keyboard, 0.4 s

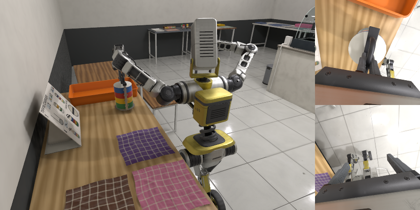R 333 488 1410, 0 100 0, 93 0 36, 110. L -255 513 1347, 1 100 -1, 93 0 37, 11. Base. Camera 760, 0 48 88, 100 0 0

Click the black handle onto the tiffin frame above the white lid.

L> a4 f14 w7 x11
